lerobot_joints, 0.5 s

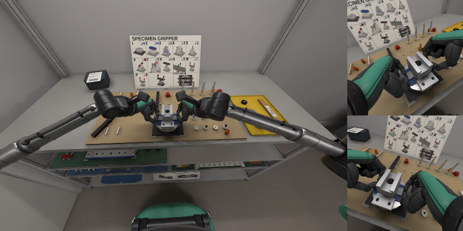R joints 59 50 -64 125 37 -64 84, 479 -42 71, 3 45 -89, 100 -4 1, 0, tips 18 36 107, 19 55 109, 6 45 63, -10 43 56, -22 42 51. L joints 53 51 -56 121 49 -58 62, 480 46 72, -7 -44 -89, -98 18 -2, 0, tips 18 -36 107, 19 -55 108, 7 -44 66, -10 -42 59, -22 -41 54. Torso joints 228. Base. Head -3 40. Camera 146 -4 456, 67 -4 -74, -5 -100 1
{"right_j1.pos": 58.7, "right_j2.pos": 50.5, "right_j3.pos": -64.5, "right_j4.pos": 125.1, "right_j5.pos": 36.7, "right_j6.pos": -63.6, "right_j7.pos": 83.7, "right_grip.pos": 0, "right_thumb_x.pos": 17.7, "right_thumb_y.pos": 35.6, "right_thumb_z.pos": 106.8, "right_index_x.pos": 18.7, "right_index_y.pos": 54.9, "right_index_z.pos": 108.6, "right_middle_x.pos": 6.4, "right_middle_y.pos": 44.6, "right_middle_z.pos": 62.8, "right_ring_x.pos": -10.2, "right_ring_y.pos": 43.3, "right_ring_z.pos": 55.6, "right_little_x.pos": -21.8, "right_little_y.pos": 41.5, "right_little_z.pos": 50.9, "left_j1.pos": 52.8, "left_j2.pos": 50.7, "left_j3.pos": -55.8, "left_j4.pos": 121.4, "left_j5.pos": 48.8, "left_j6.pos": -57.9, "left_j7.pos": 61.8, "left_grip.pos": 0, "left_thumb_x.pos": 18.3, "left_thumb_y.pos": -35.6, "left_thumb_z.pos": 106.8, "left_index_x.pos": 19.1, "left_index_y.pos": -55.1, "left_index_z.pos": 107.9, "left_middle_x.pos": 6.6, "left_middle_y.pos": -44.5, "left_middle_z.pos": 66.4, "left_ring_x.pos": -9.8, "left_ring_y.pos": -41.8, "left_ring_z.pos": 59.1, "left_little_x.pos": -21.6, "left_little_y.pos": -40.8, "left_little_z.pos": 53.9, "t1.pos": 227.7, "forward.pos": 0.0, "left.pos": 0.0, "turn_left.pos": 0.0, "pan.pos": -3.0, "tilt.pos": 39.9}

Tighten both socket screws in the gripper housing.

{"right_j1.pos": 57.0, "right_j2.pos": 42.2, "right_j3.pos": -66.1, "right_j4.pos": 127.4, "right_j5.pos": 20.9, "right_j6.pos": -84.9, "right_j7.pos": 106.6, "right_grip.pos": 0, "right_thumb_x.pos": 21.6, "right_thumb_y.pos": 58.5, "right_thumb_z.pos": 90.2, "right_index_x.pos": 24.3, "right_index_y.pos": 32.1, "right_index_z.pos": 90.2, "right_middle_x.pos": 6.7, "right_middle_y.pos": 44.3, "right_middle_z.pos": 62.9, "right_ring_x.pos": -10.5, "right_ring_y.pos": 42.8, "right_ring_z.pos": 55.7, "right_little_x.pos": -21.4, "right_little_y.pos": 41.5, "right_little_z.pos": 50.9, "left_j1.pos": 57.7, "left_j2.pos": 49.2, "left_j3.pos": -56.9, "left_j4.pos": 110.1, "left_j5.pos": 76.5, "left_j6.pos": -54.9, "left_j7.pos": 24.8, "left_grip.pos": 0, "left_thumb_x.pos": 20.3, "left_thumb_y.pos": -54.6, "left_thumb_z.pos": 94.8, "left_index_x.pos": 22.9, "left_index_y.pos": -37.2, "left_index_z.pos": 95.9, "left_middle_x.pos": 6.6, "left_middle_y.pos": -44.5, "left_middle_z.pos": 65.3, "left_ring_x.pos": -9.8, "left_ring_y.pos": -41.7, "left_ring_z.pos": 58.0, "left_little_x.pos": -21.6, "left_little_y.pos": -40.8, "left_little_z.pos": 53.0, "t1.pos": 226.7, "forward.pos": -0.2, "left.pos": 0.0, "turn_left.pos": 0.0, "pan.pos": -3.0, "tilt.pos": 39.8}
